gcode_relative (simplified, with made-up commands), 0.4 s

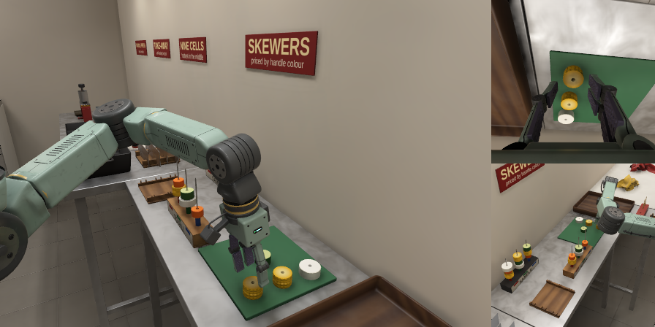R 652 -140 71, 17 1 -99, -3 100 0, 54. Camera 359 -573 489, 50 79 -35, 84 -54 0

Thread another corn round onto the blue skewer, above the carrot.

G91 G1 X-0.8 Y0.9 Z-12.1
